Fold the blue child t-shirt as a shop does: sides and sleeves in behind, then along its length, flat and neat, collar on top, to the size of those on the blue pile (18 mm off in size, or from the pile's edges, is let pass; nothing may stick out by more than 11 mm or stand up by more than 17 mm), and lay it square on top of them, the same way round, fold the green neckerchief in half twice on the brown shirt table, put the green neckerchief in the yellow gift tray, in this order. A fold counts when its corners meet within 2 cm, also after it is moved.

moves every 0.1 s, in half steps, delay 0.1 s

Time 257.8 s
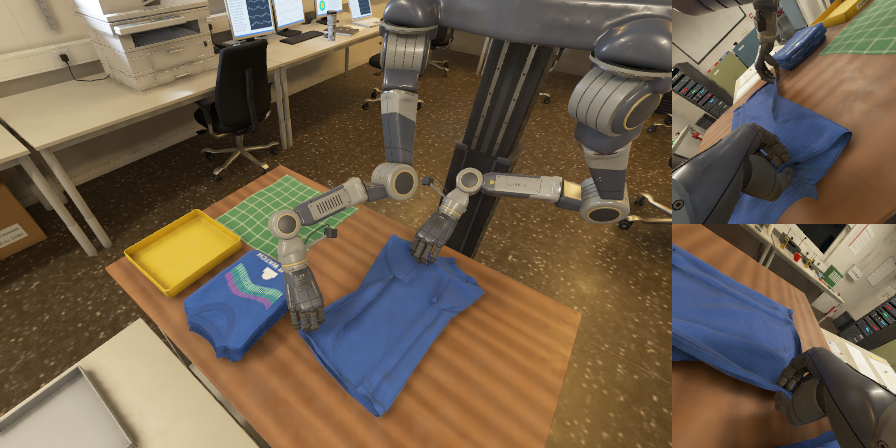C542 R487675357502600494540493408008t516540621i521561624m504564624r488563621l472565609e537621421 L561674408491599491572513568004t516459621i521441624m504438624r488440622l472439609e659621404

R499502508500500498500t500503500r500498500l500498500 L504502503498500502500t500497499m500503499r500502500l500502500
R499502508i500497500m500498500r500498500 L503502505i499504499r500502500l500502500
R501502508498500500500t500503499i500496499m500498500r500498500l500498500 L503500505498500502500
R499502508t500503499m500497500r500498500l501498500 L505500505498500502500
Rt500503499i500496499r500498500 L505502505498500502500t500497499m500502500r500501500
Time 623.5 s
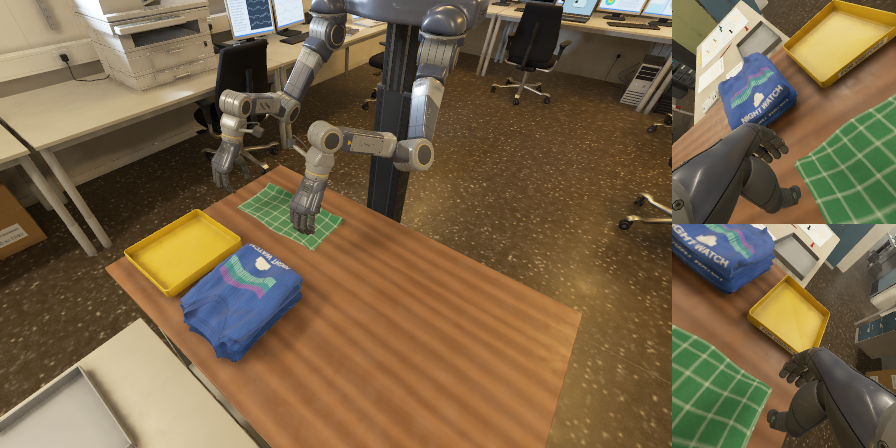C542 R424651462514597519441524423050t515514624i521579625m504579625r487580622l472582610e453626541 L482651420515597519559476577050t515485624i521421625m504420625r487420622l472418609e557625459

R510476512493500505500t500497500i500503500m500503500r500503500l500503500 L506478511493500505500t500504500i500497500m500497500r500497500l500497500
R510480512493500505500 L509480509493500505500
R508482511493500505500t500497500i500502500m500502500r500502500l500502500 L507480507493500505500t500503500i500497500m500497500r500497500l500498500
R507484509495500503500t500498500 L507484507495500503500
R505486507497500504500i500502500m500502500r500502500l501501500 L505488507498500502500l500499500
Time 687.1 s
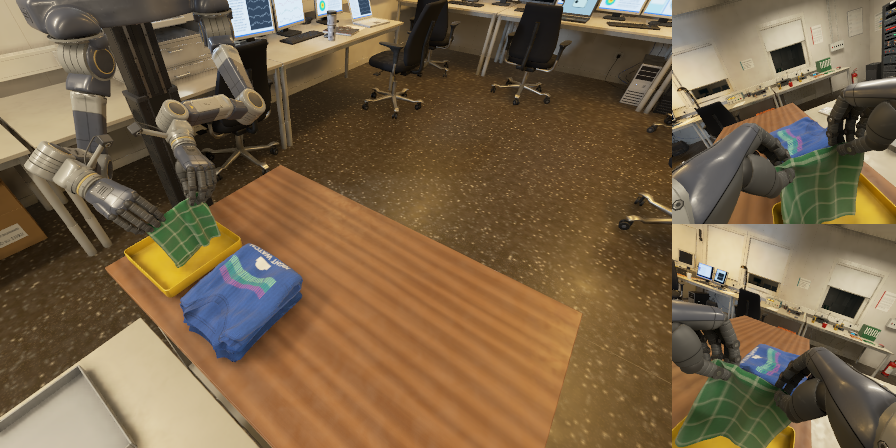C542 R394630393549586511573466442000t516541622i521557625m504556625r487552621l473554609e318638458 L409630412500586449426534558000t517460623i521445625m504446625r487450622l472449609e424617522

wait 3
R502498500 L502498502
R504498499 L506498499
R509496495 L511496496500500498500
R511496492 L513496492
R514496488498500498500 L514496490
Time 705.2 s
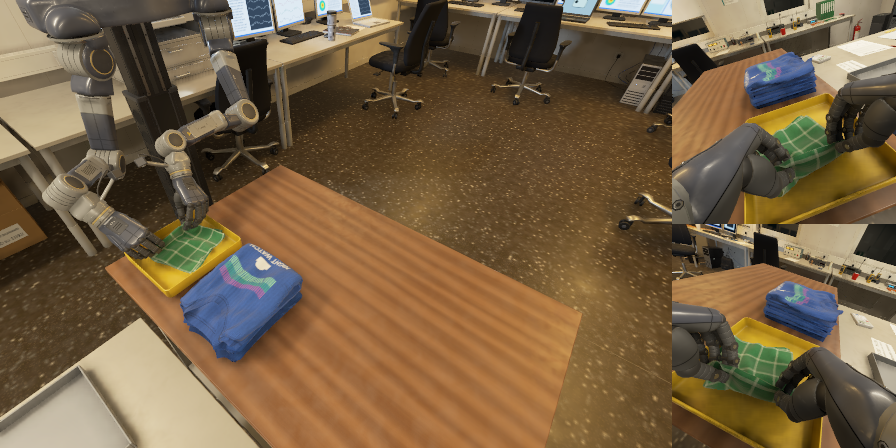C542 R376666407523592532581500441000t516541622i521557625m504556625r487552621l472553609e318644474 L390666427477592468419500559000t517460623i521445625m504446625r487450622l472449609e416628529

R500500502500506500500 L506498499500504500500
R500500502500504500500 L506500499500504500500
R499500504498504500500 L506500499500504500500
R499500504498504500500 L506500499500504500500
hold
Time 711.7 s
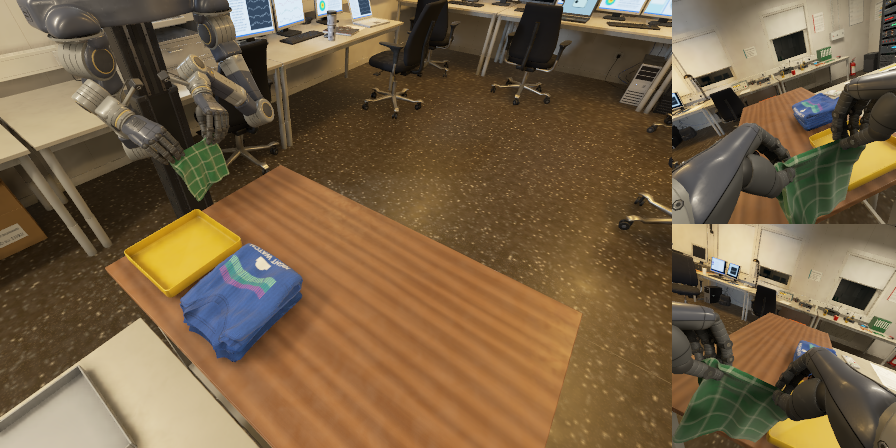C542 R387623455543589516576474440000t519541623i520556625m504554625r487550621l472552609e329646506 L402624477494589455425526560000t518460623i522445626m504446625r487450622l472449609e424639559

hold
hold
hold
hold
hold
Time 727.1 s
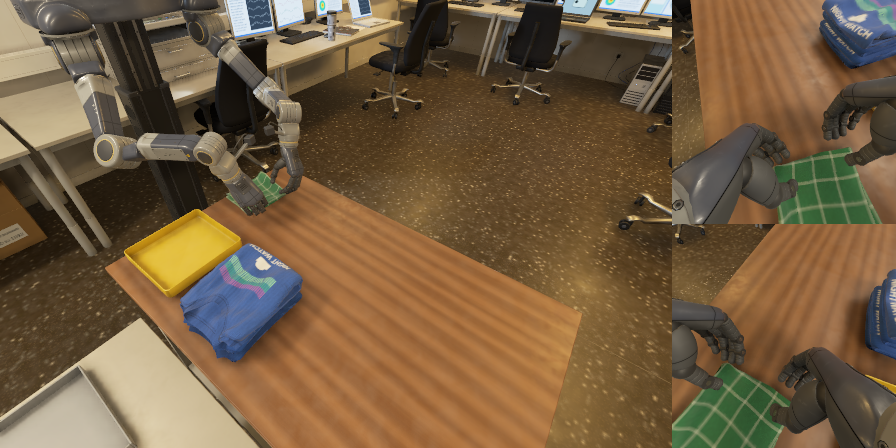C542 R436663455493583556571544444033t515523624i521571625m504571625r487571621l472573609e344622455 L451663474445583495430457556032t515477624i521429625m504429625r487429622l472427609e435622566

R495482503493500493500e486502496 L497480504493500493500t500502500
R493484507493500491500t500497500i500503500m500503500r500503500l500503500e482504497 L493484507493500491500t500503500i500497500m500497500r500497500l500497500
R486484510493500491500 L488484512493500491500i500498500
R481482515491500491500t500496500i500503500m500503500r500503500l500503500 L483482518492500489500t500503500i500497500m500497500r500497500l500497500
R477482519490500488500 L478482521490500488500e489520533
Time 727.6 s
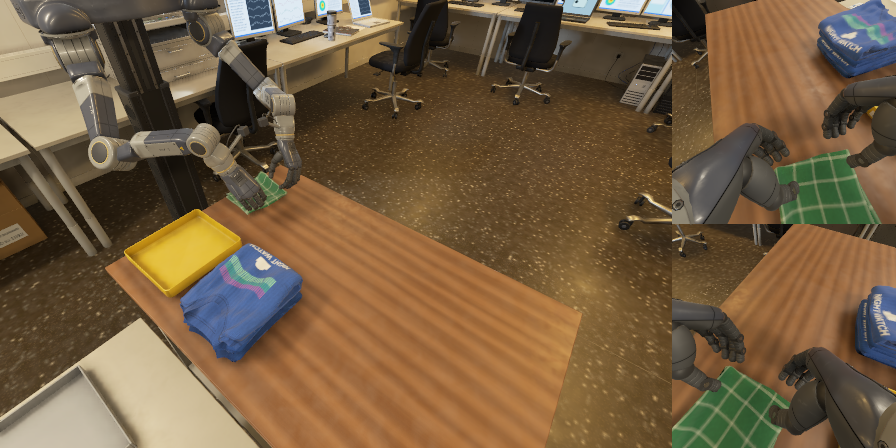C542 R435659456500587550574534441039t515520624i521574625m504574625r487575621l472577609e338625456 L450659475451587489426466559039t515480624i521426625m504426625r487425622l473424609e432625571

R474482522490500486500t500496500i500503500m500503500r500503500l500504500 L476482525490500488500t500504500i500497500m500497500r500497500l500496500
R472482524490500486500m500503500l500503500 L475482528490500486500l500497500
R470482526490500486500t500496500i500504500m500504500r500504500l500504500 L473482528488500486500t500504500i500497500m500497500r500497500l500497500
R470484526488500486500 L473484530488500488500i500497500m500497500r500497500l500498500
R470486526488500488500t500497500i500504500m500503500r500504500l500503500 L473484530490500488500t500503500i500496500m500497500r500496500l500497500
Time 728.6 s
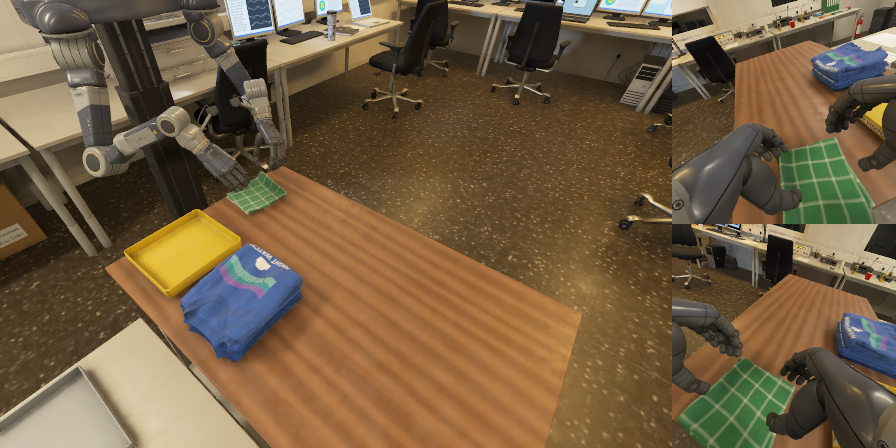C542 R421651468522592532578503438057t515511624i521583625m504583625r487583621l472586609e318641474 L438650489474592471422497562057t515489624i521418625m504417625r487417622l472415609e412640589

R483492516493500493500 L483492518495500493500t500501500i500498500m500498500r500498500
R488494512e487506516 L488494512497500495500i500499500
R491496509498500498500e491502507 L493496509496500497500
hold
hold
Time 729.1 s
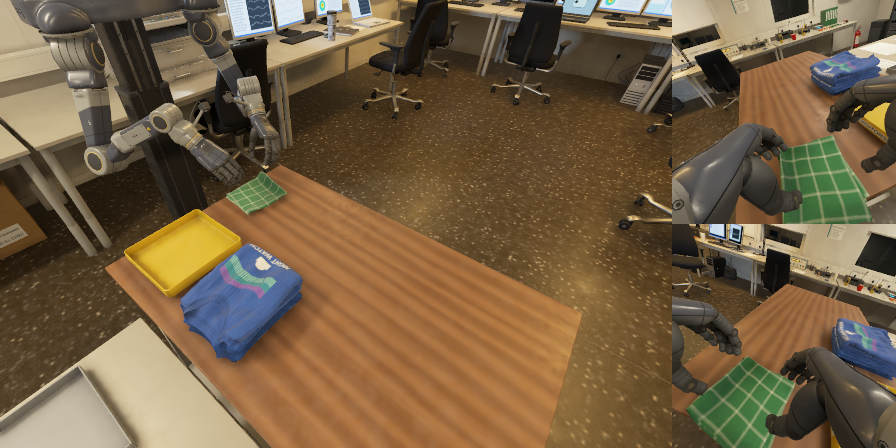C542 R417649471527592529578497438059t515510624i521584625m504584625r487584621l472587609e315643479 L435649492478592467422504562059t515490624i521416625m503415625r487415622l472414609e405643591

hold
hold
R495502503498500498500 L497500504500500498500
R491504509497500495500 L495502507499500496500m501500500
R486510514495502495500 L490504511497502495500
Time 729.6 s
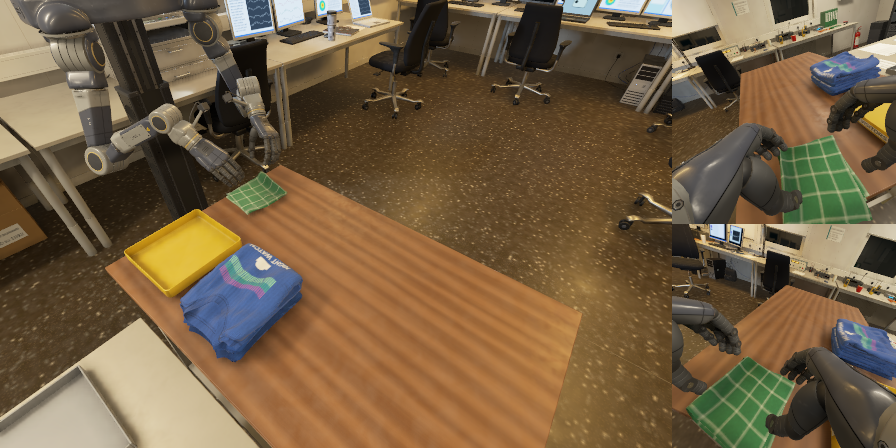C542 R417650471528592528578495438059t515510624i521584625m504584625r487584621l472587609e314644482 L434649493479592467422505562059t515490624i521416625m504415625r487415622l472414609e403643591

R483512518493502493500t500501500m500499500 L487504516495502495500m500501500r500501500
R482514523492502489500 L485506520493504493500
R480514525490504486500i500499500r500499500l501499500 L485506520491504491500t500499500m499500500
R480516527488504486500e501482682 L485502520490502488500i500501500m500501500
R477520529486504486500e490466652 L483502520490502488500e343486443
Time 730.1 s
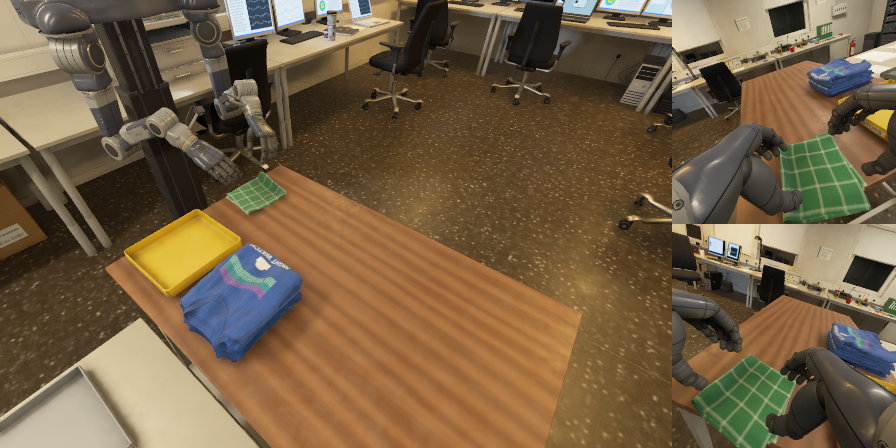C542 R412653476539590519575481436058t515510624i521583625m504583625r487584621l473586609e311645519 L431651497485591461424515563059t515490624i521416625m504416625r487416622l472414609e375646586

R478520523489502490500e478472590 L485504516493502491500e396482463
Re480492521
R498502500e486504486 L500502502
R500502502500502500500t500501500i500499500r500499500l500499500e486502488 L500502502500500498500l501501500
R490510515493502493500m500499500e475484532 L490504511495502493500
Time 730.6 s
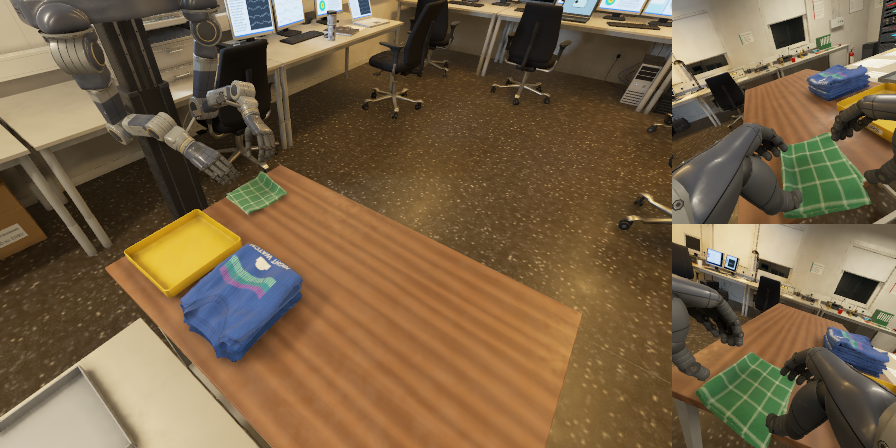C542 R410656479543589514573475436058t515511624i521583625m504583625r487583621l473585609e306642528 L430652499489590458426520564058t515490624i521417625m504417625r487416622l472414609e361644581

R478518527488502486500 L482506522489504490500l500501500
R480514521491502491500 L483504520493502493500e452482507
Le498500524
R500502500 Le520510527
L504502499500500500500e522510526
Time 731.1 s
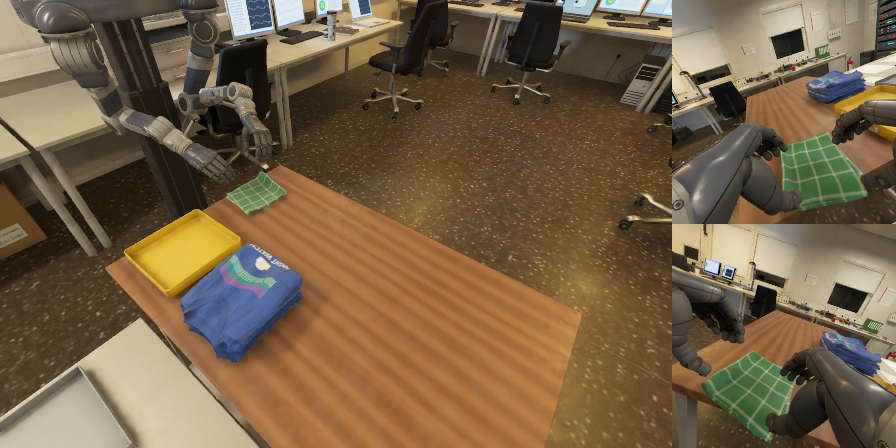C542 R407659482549587509570467437056t515511624i521582625m504583625r487583621l473584609e301637537 L427652502493589454428527564058t515489624i521417625m504417625r487416622l472415609e353641584

Rt500501500m500499500 Li500501500r500501500e518508525
R492506511495502493500 L491500509495502495500
R484518522488502486500t500501500i500499500m500499500r500499500l500499500 L483504520489502490500t500499500m500501500r500501500
R478526527484504483500t500504500i500498500 L478508527488502488500e441470525
R480526525482504483500t500502500m500499500r500498500 L480510527488504486500i500501500m500501500r500501500l500501500e457474542
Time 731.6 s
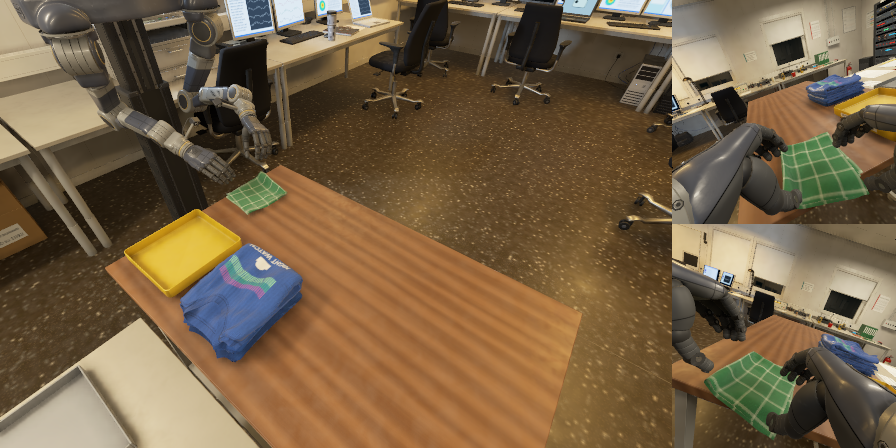C542 R405662485556583502566457439054t515513624i521581625m504582625r487582621l473584609e293632541 L425654505497586449430535563056t515489624i521418625m504417625r487417622l472415609e346638589

R487526520484502483500t500504500i500498500l500499500 L482510523488504486500e467476543
R492524513486502486500t500500501m500498500 L485512520488502488500t500499500m500501500r500501500
R497522508486502486500t500499500 L487512516489502490500
R499522506486500486500t500499500r500499500 L490510515491500491500t500499500i500501500m500501500r500501500l500501500
R501522504488500486500m500499500l500499500 L492508511493500491500
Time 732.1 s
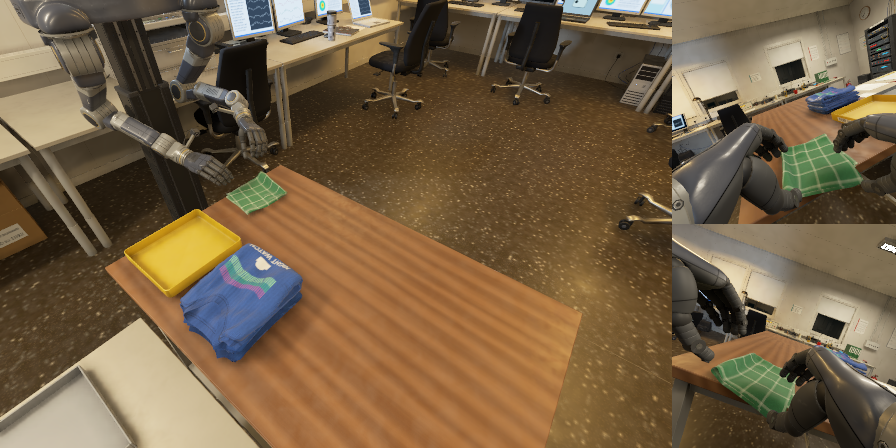C542 R403669488567573490558440445051t515514624i521579625m504580625r487581621l473583609e283631535 L421656510506580440437549560055t515488624i521418625m504418625r487418622l472416609e340632599

R503522505488500488500t500501500i500499500m500499500r500498500 L493508509493500491500t500499500m500501500
R504522503486500488500t500504500i500498500l500499500 L495510507493500493500
R504522503486500486500t500501500i500499500r500499500l500501500 L495512507493500493500t500499500i500501500r500501500
R504522503488500486500t500503500i500498500m500499500r500499500l500499500 L495510507491500493500
R504520503488500488500t500501500m500498500r500499500l500499500 L493510507493500493500t500499500m500501500l500501500
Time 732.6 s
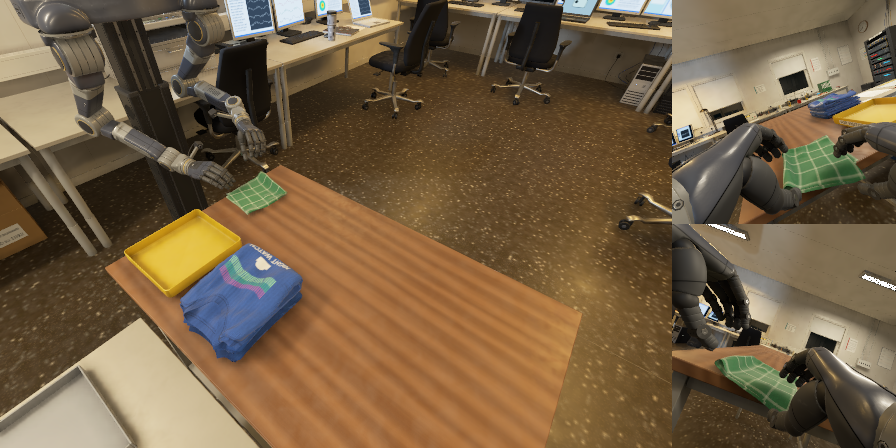C542 R404675489576562482549427453047t515516624i521578625m504579625r487579621l473582609e283635528 L420659512512575435441558556053t515487624i521420625m504419625r487419622l472417609e340630607

R506518501488500488500t500503500m500499500l500498500 L495510507493500493500
R506516501490500488500t500501500i500499500m500499500r500499500l500499500 L495510505493500493500t500499500r500501500
R504512501491500491500m500499500r500499500l500498500 L495510503495500493500e497496504
R504508499491500493500i500499500r500499500l500499500 L497510504495500495500e494496499
R505504497493500493500m500499500r500499500l500499500 L497506506495500495500e491496493
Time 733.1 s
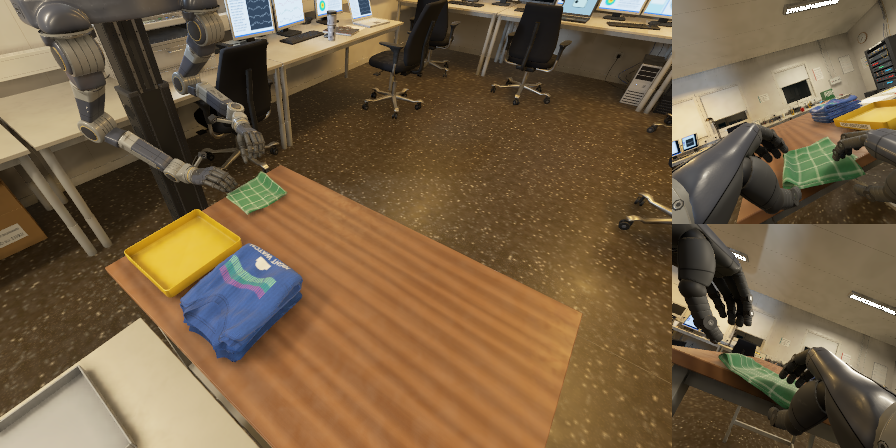C542 R406678489582552476541418461043t515518624i521576625m504577625r487577621l473579609e287638524 L419662513516571431444564553051t515486624i521420626m504420625r487420622l472418609e339628610

R505500497493500493500m500499500r500499500 L497506504495500495500i500501500
R505500495495500495500r500499500l500499500 L498504502
R507500493495500495500i500499500m500499500r500499500 L498502502
R509500493495500495500l500499500
R509500493497500495500t500501500m500499500r500499500
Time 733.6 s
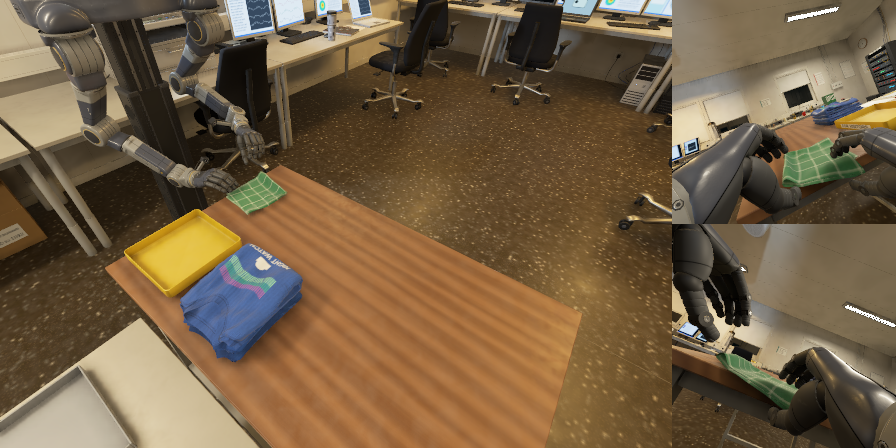C542 R408678487585546473537414465042t515518624i521575625m504575625r487576621l473578609e290640521 L419662514518569429446567551051t515486624i521421626m504420625r487420622l472418609e338628608

R509500493497500495500l500499500
R507500493496500497500i500499500m500499500r500499500
R505498495496500497500
R505498497t500501500m500499500r500499500l500499500
R502498500t500504499i500499500r500496500l500495500
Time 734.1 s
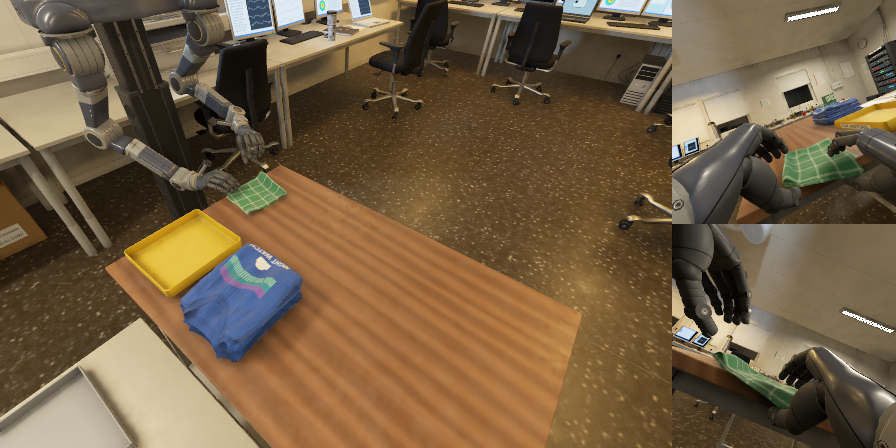C542 R410678485586543472534412468040t515519624i521574625m504574625r487575621l472577609e292641519 L419662514517569429446567551051t515486624i521421626m504420625r487420622l472418609e338628608

R500496500t500501500r500498500l500498500
R498492502t500503500i500499500m500499500r500495500l500495500
R498490502t500499500r500499500l500501500
R498490502t500503500i500498500r500497500l500497500
R500488502t499500500i500499500m500499500r500502500l500502500
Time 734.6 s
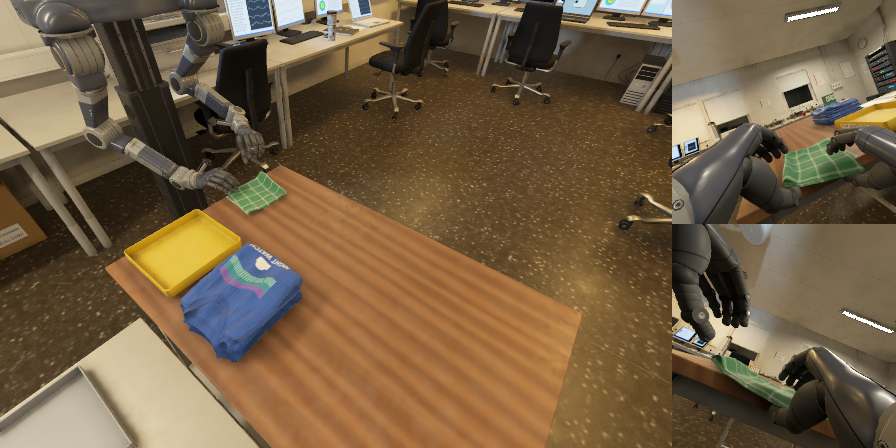C542 R410676486586543472534412468037t515521624i521573625m504573625r487570621l472573609e291641520 L419662514517569429446567551051t515486624i521421626m504420625r487420622l472418609e338628608

R498488502t500503500r500498500l500497500
R498488502t500499500i500499500m500499500r500502500l500501500
R498488502
R498490502t500499500
R498492500
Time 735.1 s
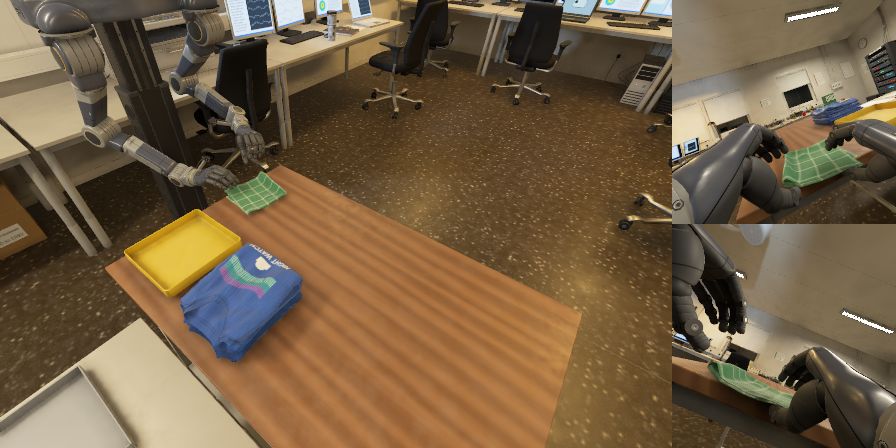C542 R410673486586543472534412468035t515522624i521571625m504572625r487572621l472573609e290640521 L419662514517569429446567551051t515486624i521421626m504420625r487420622l472418609e338628608

R500494500t500501500i500499500m500499500r500498500l500499500
Rt500503500r500495500l500495500
R498502502t500501500i500500501r500498500l500499500
Rt500501500i500500501r500496500l500496500
R498504502t500507499i500496499m500498500r500497500
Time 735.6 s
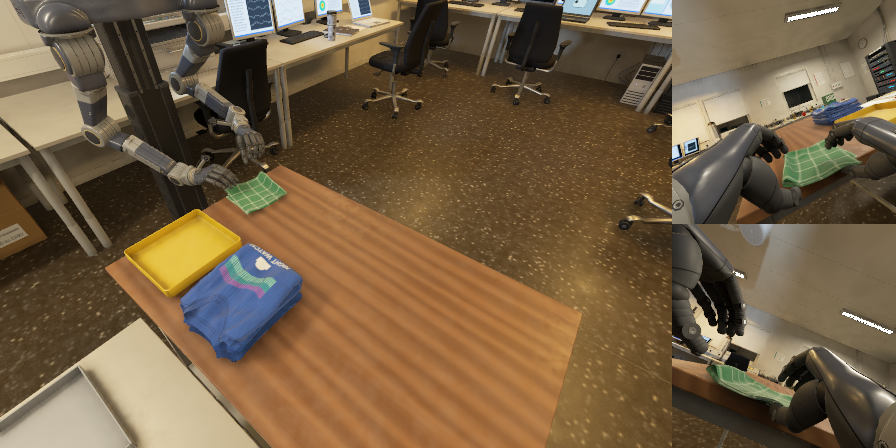C542 R409673486586543472534412468032t515524624i521571626m504571625r487568622l472571610e290640521 L419662514517569429446567551051t515486624i521421626m504420625r487420622l472418609e338628608

R498504502t500504500i500495499m500496500r500498500
R498504502t500504500i500494499m500496500r500498500l500498500
R498502502t500502500i500497500m500496500r500498500
R498502502t500501500i500501500m500500501r500497500l501497500
R498504502t500506499i500499500m500499500r500497500l501496500
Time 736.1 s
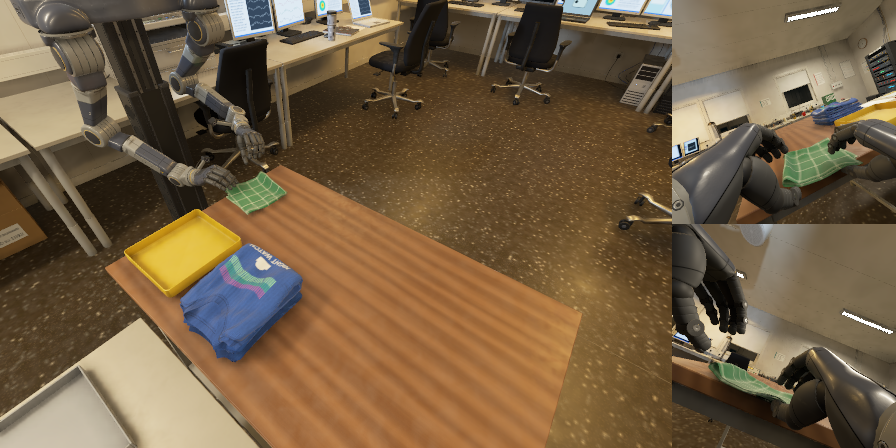C542 R409674486586543472534412468022t515529624i521565625m504566625r487564622l472566610e290640521 L419662514517569429446567551051t515486624i521421626m504420625r487420622l472418609e338628608

R498504502t500503500i500497500m500495500r500497500
R500502502t500503501r500497500l500498500
R499502504t500502501i500497501m500495500r500497500l500497500
R498504502t500503500i500497500m500496500r500497500
R498504502t500504500i500496500m500495500r500497500l500496500
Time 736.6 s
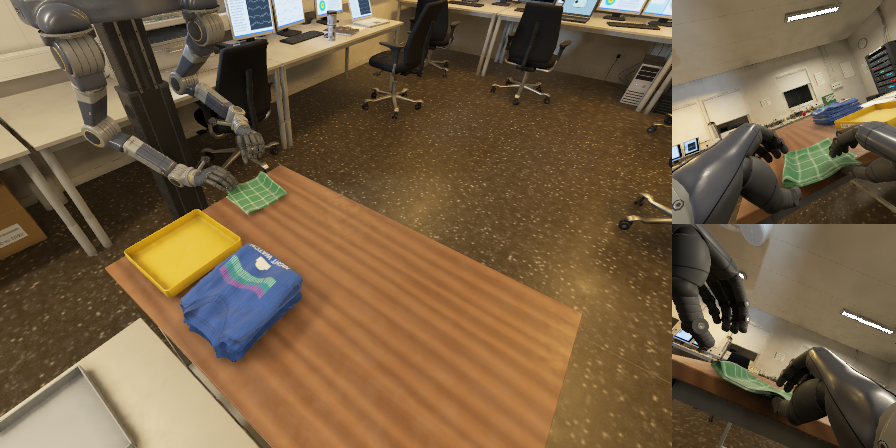C542 R409675487586543472534412468012t515534625i521561626m504560625r487559622l473561610e290640521 L419662514517569429446567551051t515486624i521421626m504420625r487420622l472418609e338628608

R498504502t500502500i500498500m500499500r500496500l500496500
R498504502t500507498i500497499m500499499r500496500l500496500
R498502502t500504500i500496500m500495500r500496500l500495500
R498502502t500504500i500496500m500495500r500495500l500494500
Ri500497501r500495500l500494500
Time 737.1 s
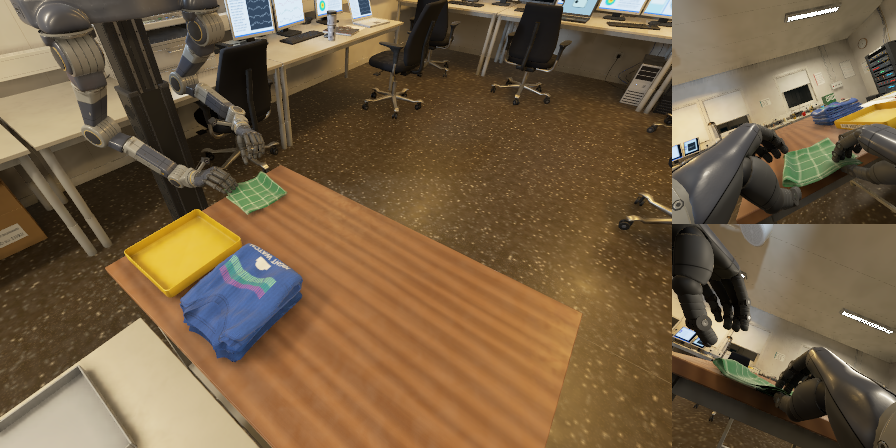C542 R408676487586543472534412468001t515540624i521557625m504556625r487554622l472555610e290640521 L419662514517569429446567551051t515486624i521421626m504420625r487420622l472418609e338628608

Rt500504500i500495500m500495500r500495500l500495499
Rt500505500i500494500m500495500r500495500
Rt500506500i500493499m500494500
Rt500504499m500497499
Rt501512496i499492497m500495497
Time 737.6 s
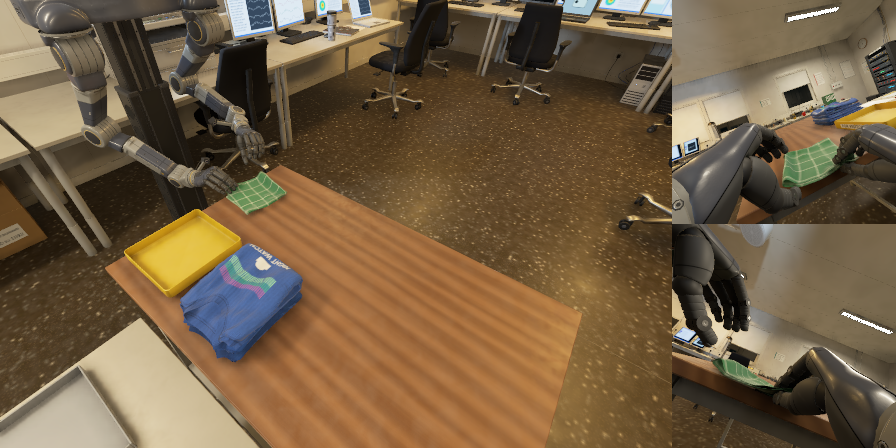C542 R408675487586543472534411468000t515539626i521553626m504552627r487550623l472549609e290640521 L419662514517569429446567551051t515486624i521421626m504420625r487420622l472418609e338628608

Rt501520493i499489496m501492496
Rt502524491i499488495m501492496r501495498
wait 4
L500500500
hold
L500502498
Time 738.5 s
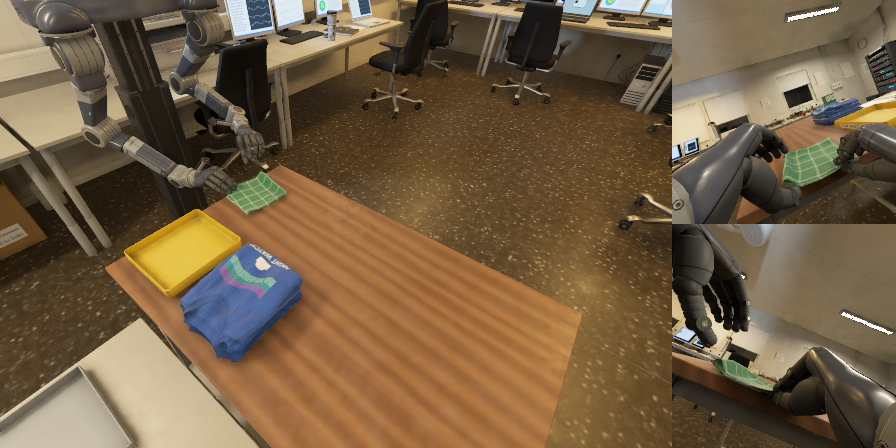C542 R408675487586543472534411468000t515538626i522551626m504551627r487549623l472549609e290640521 L419662514517569429446567551051t515486624i521421626m504420625r487420622l472418609e338628608

hold
L500500500
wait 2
R500502502
R500500502504500503500
R498494500505500505500
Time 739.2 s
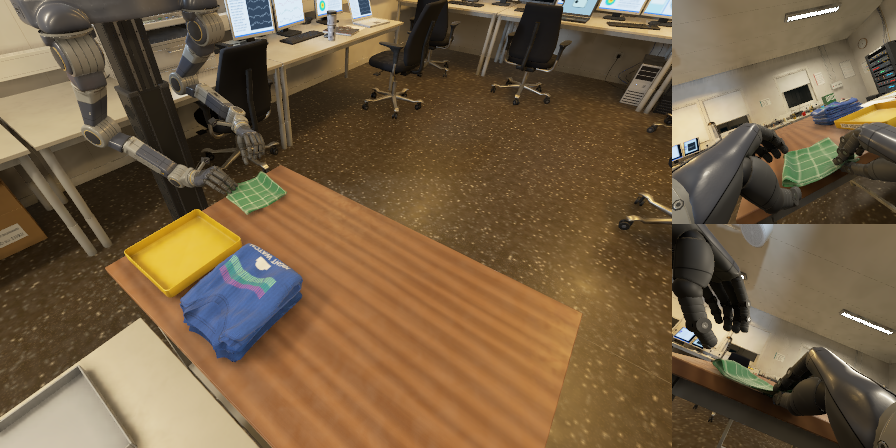C542 R408675487586544472534412468000t515538626i522551626m504551626r487548622l472549609e290640521 L419663513517569429446567551051t515486624i521421626m504420625r487420622l472418609e338628608

R498490500505500505500
R498488500505500505500
R500486500505500505500
R500484500505500505500
R498484500505500505500
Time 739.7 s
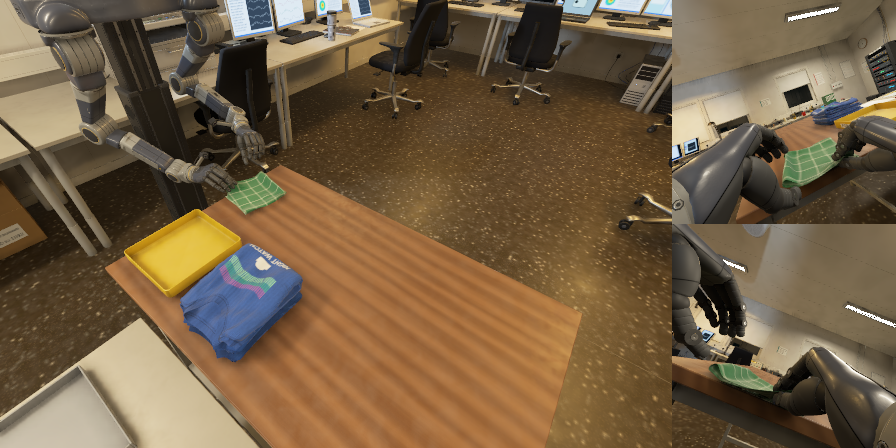C542 R408672487583549475539415463000t515539626i522550626m504550626r488545621l472549609e287638523 L419663513517569429446567551051t515486624i521421626m504420625r487420622l472418609e338628608

R498484500505500505500
R500482498505500505500
R502482498507500507500
R502482498509500509500
R500480498509500509500
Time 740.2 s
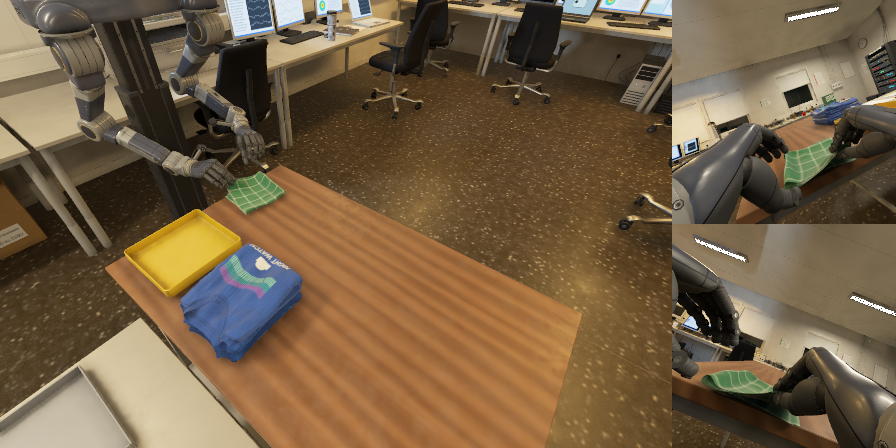C542 R408668487580556478544421458000t515539626i522550626m504550626r488545621l472549609e285636526 L419663513517569429446567551051t515486624i521421626m504420625r487420622l472418609e338628608

R500478498509500507500
R500478498509500507500
R500480498509500509500
R500482498509500509500
R500482498507500507500
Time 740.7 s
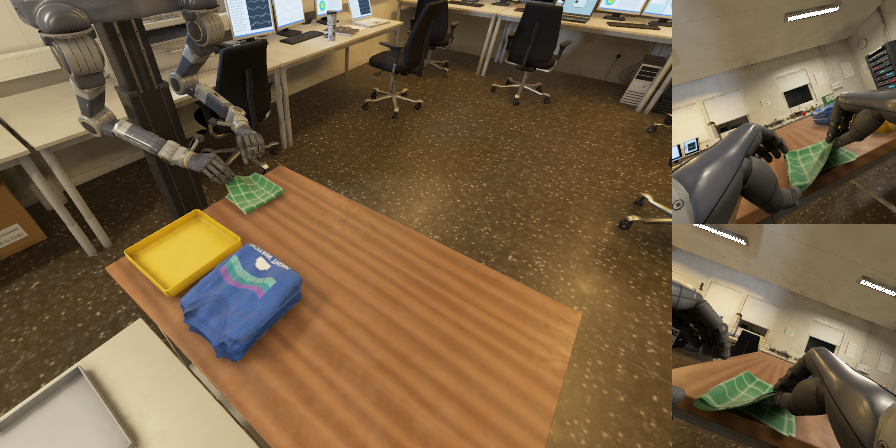C542 R408663486575564483551429452000t515539626i522550626m504550626r488545621l472549609e285634531 L419663513517569429446567551051t515486624i521421626m504420625r487420622l472418609e338628608

R502484500505500505500
R500488500505500505500
R500492498503500505500
R500496498502500502500
hold
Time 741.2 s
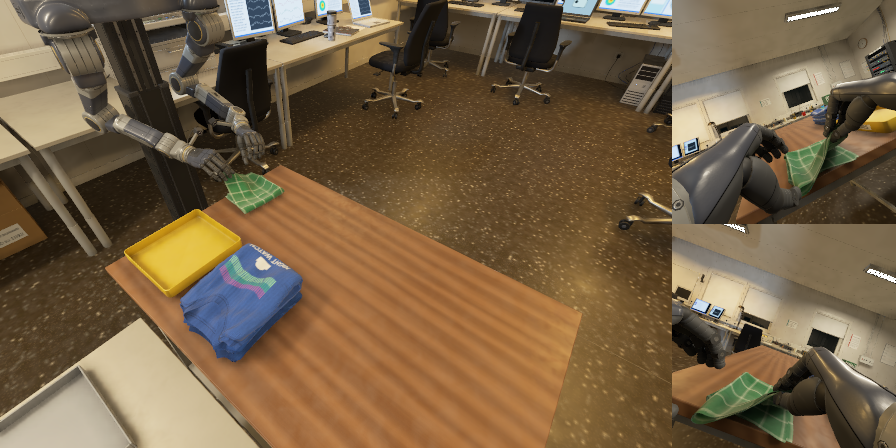C542 R409660486572568486554433449000t515539626i522550626m504550626r488545621l472549609e287633534 L419663513517569429446567551051t515486624i521421626m504420625r487420622l472418609e338628608

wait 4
R500500500
hold
hold
L498502500498500498500
L498504498
L497510495497500495500
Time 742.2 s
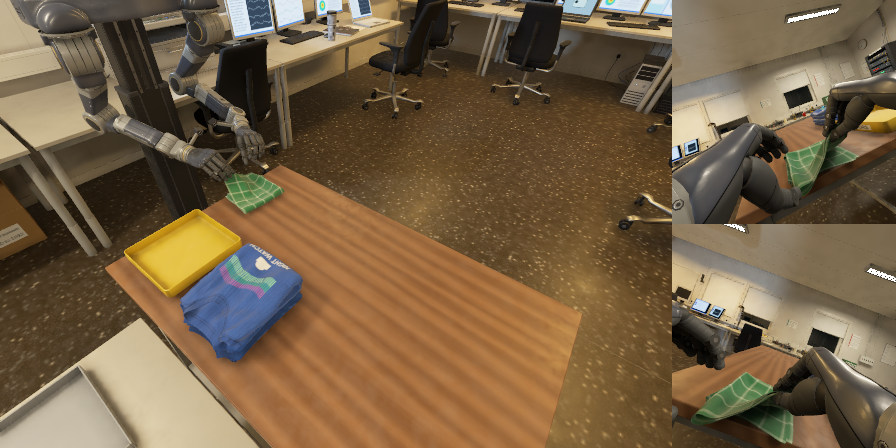C542 R409660486572568486554433449000t515539626i522550626m504550626r488545621l472549609e287633534 L419663513518568429446567551051t515486624i521421626m504420625r487420622l472418609e337628607

L497514493495500495500t500499500i500501500r500501500
L495518493493500495500m500501500
L493520491493500493500
L494522489493500491500e501508478
L496522489491500491500t500499500i500501500l500501500e506510485
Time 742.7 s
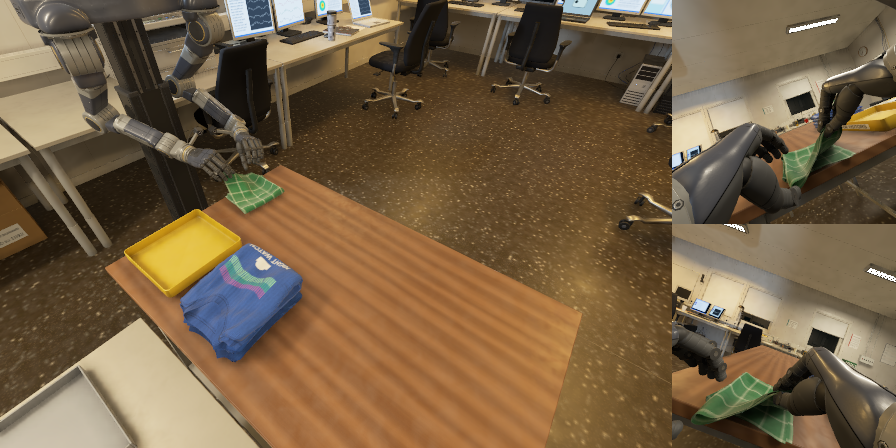C542 R409660486572568486554433449000t515539626i522550626m504550626r488545621l472549609e287633534 L418668511522562425451574547049t515486624i521421626m504421625r487420622l472418609e336629600

L496524489491500493500i500500499e508512485
L496522489491500493500i500499500e510512485
L496520489491500491500i500499500e512512488
L498518489493500491500e514512490
R500500500 L498514489495500493500i500501500e512510490
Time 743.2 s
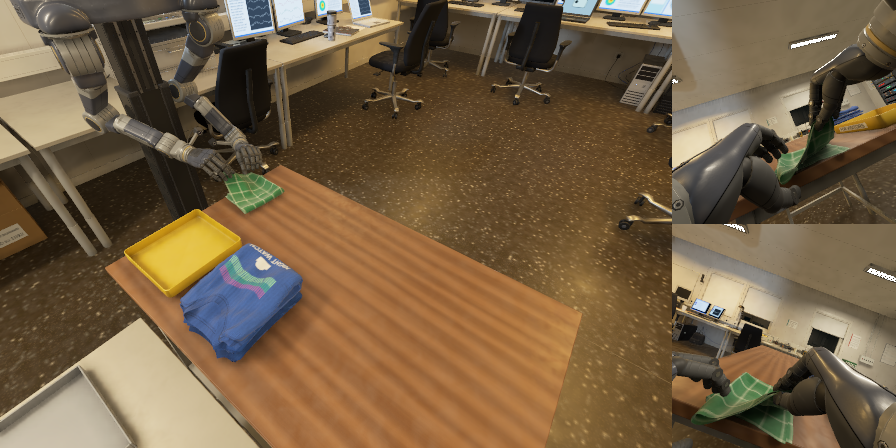C542 R409660486572568486554433449000t515539626i522550626m504550626r488545621l472549609e287634534 L417674507527554420458581540049t515485624i521421625m504421625r487420622l472419609e339632597

L501510492495500495500
L501506492495500495500
L501504492495500495500t500499500r500501500
L506504491495500495500m500501500
L508502489497500495500
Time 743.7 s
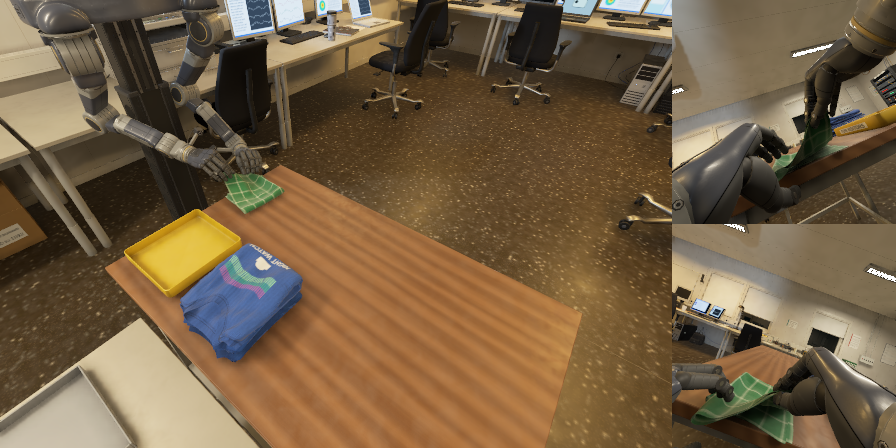C542 R409660486572568486554433449000t515539626i522550626m504550626r488545621l472549609e287634534 L418675505530549418462585536048t515484624i521422625m504421625r487421622l472419609e342634594

L508502487497500495500
L510502487496500497500t500499500l500501500
L510502487496500497500t499500500
L510502489497500495500t500501500
L507502491497500495500t500501500
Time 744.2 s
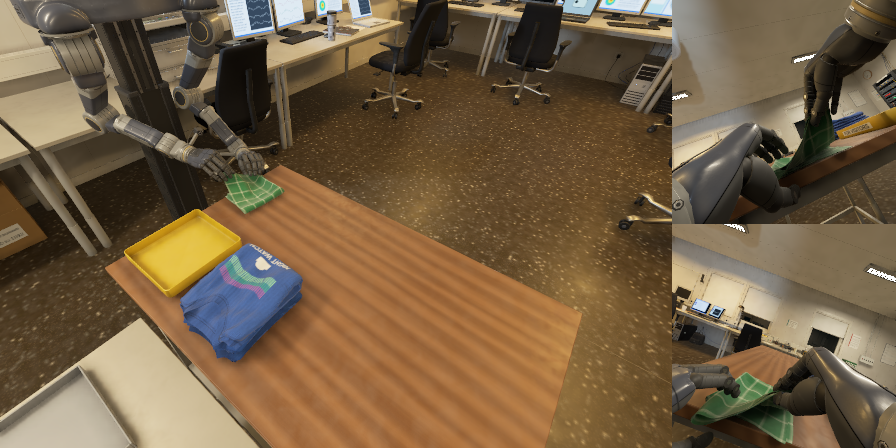C542 R409660486572568486554433449000t515539626i522550626m504550626r488545621l472549609e287634534 L421676501532545416465587533047t515484624i521422625m504422625r487421622l472420609e346637591

L507500491t500499500r500501500
L505500495498500500500t500499500i500501500m500501500
L503500496m500501500l500501500
L500498498t500495500i500503500m500502500
L500496500t500499500i500502500r500502500l500502500
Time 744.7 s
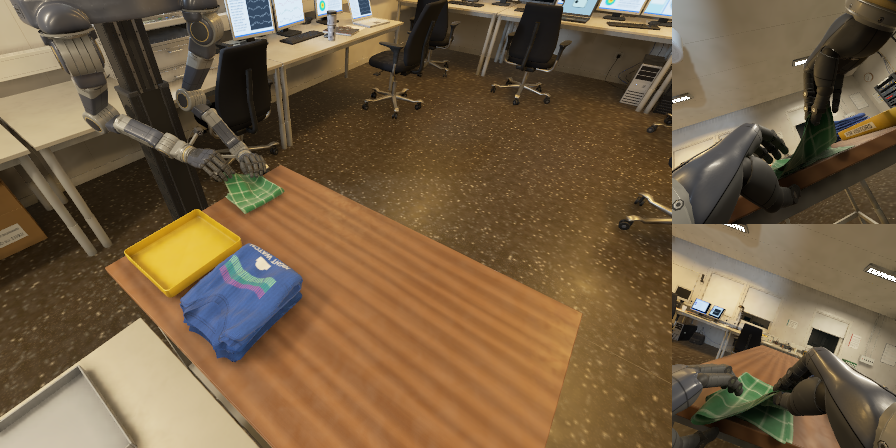C542 R409660486572568486554433449000t515539626i522550626m504550626r488545621l472549609e287634534 L422676499532543416466588532045t515483624i521423625m504423625r487422622l472420609e348638590

L498494502t500495500i500503500
L498492502t501490498i500504499m500502499r500506500l500506500
L498490502t501487498i500506499m500504499r500501500l500501500
L498488502r500501500l501501500
L500488502t500489498i500505500m500504500
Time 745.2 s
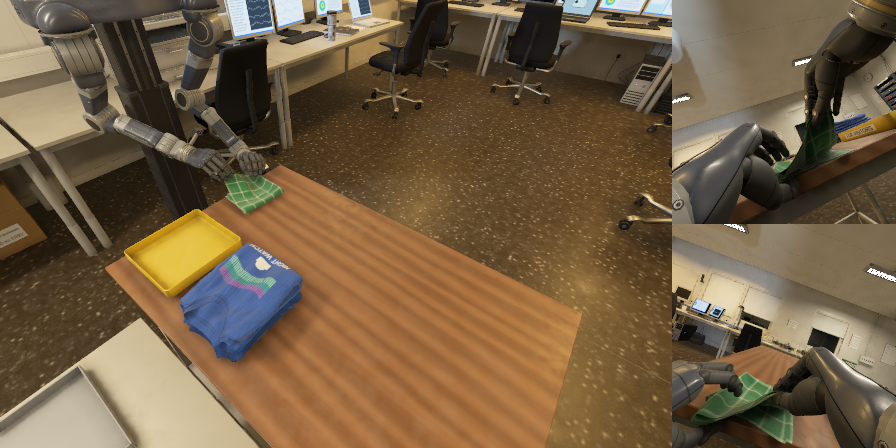C542 R409660486572568486554433449000t515539626i522550626m504550626r488545621l472549609e287634534 L422674500532544416466588532031t516475623i521430624m504427624r487426622l472424609e346637591

L500490500t499504501i500497501m500498501r500502500l500502500
L500490500t498507501i500497501m500499501r500501500l500501500
L500492500t498508502l500501500
L500496502t499503500m500501500
L498496502t500498500i500502500m500503500r500502500l500502500
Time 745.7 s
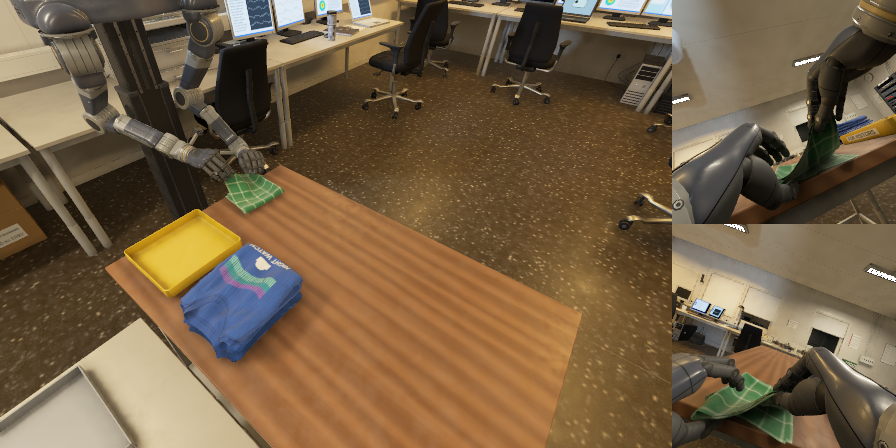C542 R409660486572568486554433449000t515539626i522550626m504550626r488545621l472549609e287634534 L422672500532543416465588532038t515480625i521428625m504427625r487427622l472425609e345637591

L498498502t501493499i500503500m500501500r500506500l500506500
L498502502t500496500i500503500m500503500r500504500l500502500
L498504502t500497500m500501500r500506500l500505500
L498504502t500493498i500505499m500503499l500504500
L497504504t499500500i500501500m500501500
